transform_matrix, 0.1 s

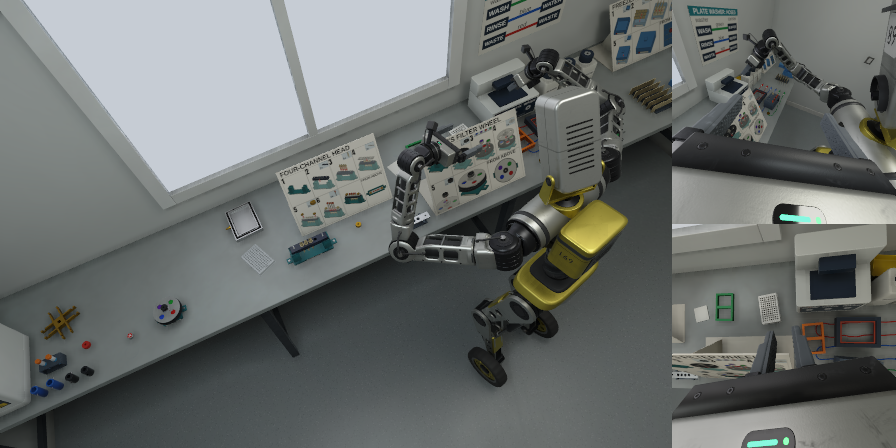R 511 -373 351, 51 -5 -86, -9 -100 0, 23. L 347 96 559, -5 -97 -25, -100 5 3, 110. Base. Camera -267 870 1629, 50 -24 -83, -61 -78 -15
right matrix: 0.853 -0.092 0.515 0.511 -0.080 -0.996 -0.046 -0.373 0.517 -0.002 -0.856 0.351; gripper: 0.023
left matrix: 0.016 -0.998 -0.053 0.347 -0.250 0.047 -0.967 0.096 0.968 0.029 -0.249 0.559; gripper: 0.110
base: 0.000 0.000 0.000

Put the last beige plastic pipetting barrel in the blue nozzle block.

right matrix: 0.853 -0.093 0.514 0.511 -0.080 -0.996 -0.048 -0.373 0.516 0.000 -0.857 0.352
left matrix: 0.016 -0.999 -0.051 0.346 -0.250 0.046 -0.967 0.096 0.968 0.028 -0.249 0.559
base: -0.013 0.001 -0.098
